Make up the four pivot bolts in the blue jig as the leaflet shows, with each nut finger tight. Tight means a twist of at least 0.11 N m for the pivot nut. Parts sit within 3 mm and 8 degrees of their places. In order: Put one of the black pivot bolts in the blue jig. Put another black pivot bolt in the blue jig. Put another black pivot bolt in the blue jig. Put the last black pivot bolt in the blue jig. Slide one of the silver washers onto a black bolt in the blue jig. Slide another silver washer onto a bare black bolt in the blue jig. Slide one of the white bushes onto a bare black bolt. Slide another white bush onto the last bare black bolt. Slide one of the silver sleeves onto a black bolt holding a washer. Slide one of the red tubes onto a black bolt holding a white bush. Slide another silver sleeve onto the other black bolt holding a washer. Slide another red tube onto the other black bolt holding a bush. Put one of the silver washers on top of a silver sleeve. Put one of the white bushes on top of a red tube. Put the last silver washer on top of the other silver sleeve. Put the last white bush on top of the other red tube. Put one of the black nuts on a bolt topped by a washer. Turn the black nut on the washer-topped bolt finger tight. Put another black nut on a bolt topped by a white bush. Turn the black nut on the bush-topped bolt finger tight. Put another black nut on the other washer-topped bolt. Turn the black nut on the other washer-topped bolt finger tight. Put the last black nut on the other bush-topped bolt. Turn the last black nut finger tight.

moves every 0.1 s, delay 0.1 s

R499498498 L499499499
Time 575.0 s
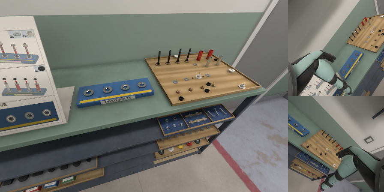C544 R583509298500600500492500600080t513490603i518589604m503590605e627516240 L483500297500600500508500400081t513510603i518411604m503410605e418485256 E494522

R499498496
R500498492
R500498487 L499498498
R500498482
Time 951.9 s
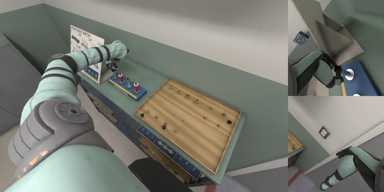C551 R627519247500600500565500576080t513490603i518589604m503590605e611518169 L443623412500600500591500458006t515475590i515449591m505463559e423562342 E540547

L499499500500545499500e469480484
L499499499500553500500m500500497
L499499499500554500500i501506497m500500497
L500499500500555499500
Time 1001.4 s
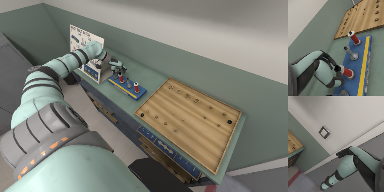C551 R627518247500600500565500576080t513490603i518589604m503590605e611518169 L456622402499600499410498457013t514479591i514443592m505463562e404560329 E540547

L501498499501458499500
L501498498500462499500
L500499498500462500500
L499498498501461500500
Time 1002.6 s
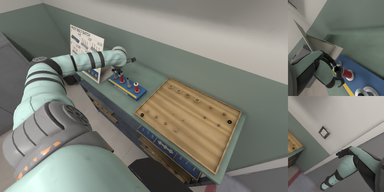C551 R627518247500600500565500576080t513490603i518589604m503590605e611518169 L456622401500600500560500420013t514479591i514443592m505463562e412561336 E540547

hold
hold
Lt500498500i500503500
Lt500495500i500505500
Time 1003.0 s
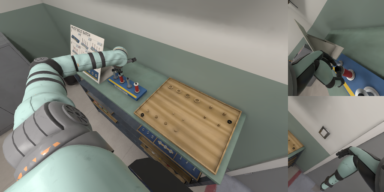C551 R627518247500600500565500576080t513490603i518589604m503590605e611518169 L456622401500600500560500420013t514479591i514443592m505463562e413561336 E540547

hold
Li501505500
Lt500501500i501505500
Lt500501499i500502499
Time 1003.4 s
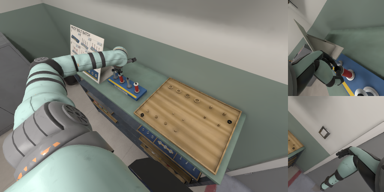C551 R627518247500600500565500576080t513490603i518589604m503590605e611518169 L456622401500600500560500420007t514475591i515448592m505463562e413561336 E540547

Lt500498498i500503497m500500498
Lt501493497i501505496m500500497
L500498499500502500500
L500498499500519499500t501493498i501506498m500500497
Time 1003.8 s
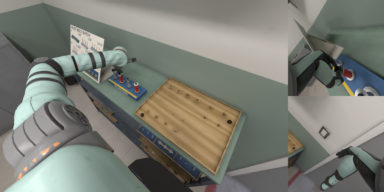C551 R627518247500600500565500576080t513490603i518589604m503590605e611518169 L456622401500600500559500419006t515475590i515449591m506463560e413561336 E540547

L499498499500538499500
L499498499500547500500m500500497
L500499499500549500500i501507497
L500499499500546499500m500500497
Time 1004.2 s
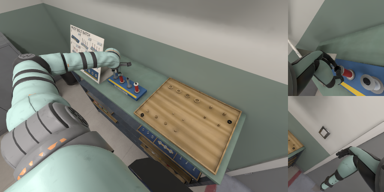C551 R627518247500600500565500576080t513490603i518589604m503590605e611518169 L456622401499600499507499400006t515475590i515449592m506463557e405551331 E540547

L500499499500543499500
L500499500500541499500
L500499501500539500500m500500498e496515497
L500498501501538500500
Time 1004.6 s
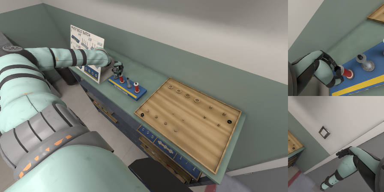C551 R627518247500600500565500576080t513490603i518589604m503590605e611518170 L456622401499600499445498417006t515475590i515449592m506463555e403549329 E540547

L499499499500542499500
L500499499500546499500
L501499499500549499500
L501499498500547500500
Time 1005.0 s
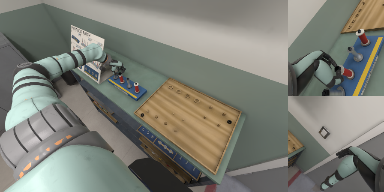C551 R627518247500600500565500576080t513490603i518589604m503590605e611518170 L457622402499600500405500468006t515475591i515449592m506463553e409566332 E540547

L502498498500530500500
L501498499500511500500
hold
L499498498500500501500
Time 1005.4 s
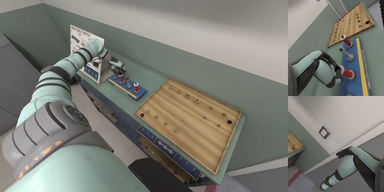C551 R627519247500600500565500576080t513490603i518589604m503590605e611518169 L457622401501600500400501505006t515475590i515449592m506463553e415569336 E540547

Lt499495498i501506497m500499500
Lt500498499i501502499
Lt500501500i500499500m500501500
Lt500501500m500501500
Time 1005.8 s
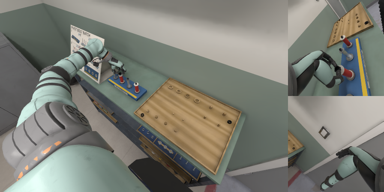C551 R627519247500600500565500576080t513490603i518589604m503590605e611518169 L457622401500600500400500505007t515475591i515449592m506462553e416569336 E540547

Lt500502500i500498500
Lt500503500i500498500
Lt499505501i499496500
Lt499503500
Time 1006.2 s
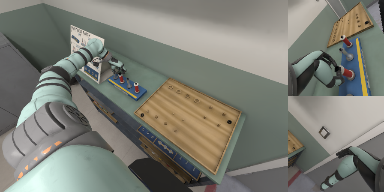C551 R627519247500600500565500576080t513490603i518589604m503590605e611518169 L457622401500600500400500505011t515478591i515446592m506463553e416569336 E540547

Lt499500500i499497500m500500504
Lm500501506
L499498499500498500500i500499499m500501506
L499499499500479500500m500500505
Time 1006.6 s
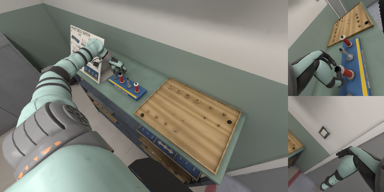C551 R627519247500600500565500576080t513490603i518589604m503590605e611518169 L457622401500600500400500504012t514479591i514443592m506464558e415569336 E540547

L498499499500457501500m500499504
L498498498500447501500
L499498498501447500500e481452489
L501498498501453499500
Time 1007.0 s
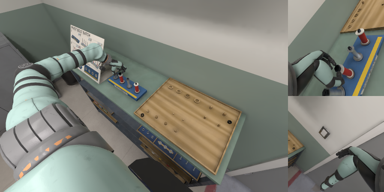C551 R627518247500600500565500576080t513490603i518589604m503590605e612518169 L457622402498600499424498436013t514479591i514443591m506463562e404555329 E540547

L501499498501459499500
L500499498500462499500
L499498498500457499500
L498498499501450500500
